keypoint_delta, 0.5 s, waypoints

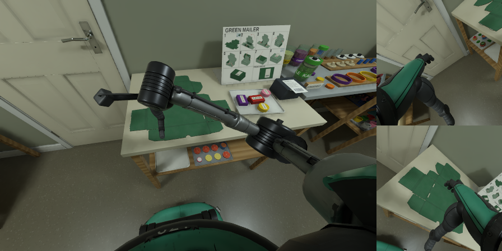R -84 329 281, 0 100 -1, -18 1 98, 96, tips 15 -36 107, 21 130 107, 4 129 109, -13 126 108, -30 122 88. L -514 303 115, 0 100 0, 19 0 -98, 96, tips 16 36 106, 21 -129 107, 4 -131 108, -13 -131 105, -31 -124 85. Base. Head -11 45. Camera 476, 2 79 61, 100 -3 0

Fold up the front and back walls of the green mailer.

R513505513503499500500500499t500503503i500496503m500500501r500499501l500500501 L516506518498499498502500499t499497503i500502502m500503503r500504504l501503503 B500500500
